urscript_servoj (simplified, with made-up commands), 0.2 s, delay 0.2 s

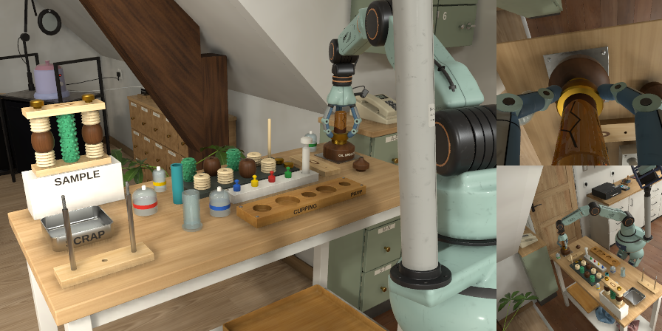R joints 26 46 58 4 68 -169, 565 -281 82, 0 0 -100, -79 62 0, 50, tips 0 -32 145, 29 16 146, -29 17 146. Torso joints 256. Base. Camera -491 788 482, 78 -53 -33, -56 -83 -1
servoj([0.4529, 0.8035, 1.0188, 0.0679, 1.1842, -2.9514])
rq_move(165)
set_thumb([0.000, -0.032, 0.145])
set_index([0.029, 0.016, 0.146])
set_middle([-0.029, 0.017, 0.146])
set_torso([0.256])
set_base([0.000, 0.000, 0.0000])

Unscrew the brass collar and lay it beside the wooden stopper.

servoj([0.4528, 0.7975, 1.0176, 0.0677, 1.1914, -2.9497])
rq_move(191)
set_thumb([0.000, -0.002, 0.131])
set_index([-0.010, -0.006, 0.122])
set_middle([0.010, -0.006, 0.122])
